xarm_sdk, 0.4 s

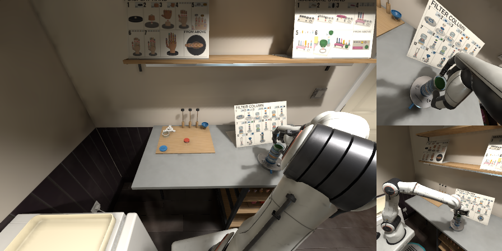R 454 -455 1032, 1 -1 -100, 96 -26 1, 34, tips 22 29 162, 22 104 163, 9 64 89, -15 61 79, -31 59 73. Base. Camera 27 140 1553, 81 -14 -57, -17 -99 0
arm.set_servo_cartesian([454.1, -455.2, 1031.8, 179.4, 0.1, 74.7])
arm.set_gripper_position(210)
arm.move_thumb(21.6, 28.7, 161.9)
arm.move_index(22.5, 103.7, 162.6)
arm.move_middle(9.3, 63.6, 89.2)
arm.move_ring(-14.7, 60.6, 79.3)
arm.move_little(-31.2, 59.1, 72.5)
base.move(0.0, 0.0, 0.0)

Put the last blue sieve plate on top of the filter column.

arm.set_servo_cartesian([455.5, -453.3, 1056.1, 179.4, 0.1, 74.8])
arm.set_gripper_position(228)
arm.move_thumb(21.9, 26.4, 165.7)
arm.move_index(21.5, 105.7, 167.6)
arm.move_middle(9.3, 62.6, 97.2)
arm.move_ring(-14.8, 60.6, 84.3)
arm.move_little(-30.2, 56.1, 76.5)
base.move(0.0, 0.1, 0.0)
